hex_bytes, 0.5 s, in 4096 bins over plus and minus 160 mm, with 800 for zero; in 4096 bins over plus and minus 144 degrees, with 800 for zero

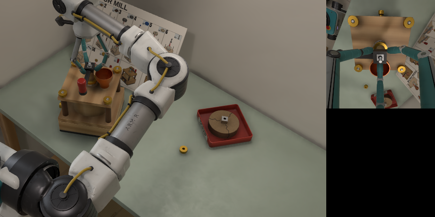R -168 1030 1110, 0 100 0, 60 0 80, 34, tips 0 -26 199, 21 11 198, -19 10 199. Camera 1272, 5 74 67, 100 -7 0

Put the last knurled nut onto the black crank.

6CB84D402802802763C7E80081B7F37D07F47F58247FF7F5
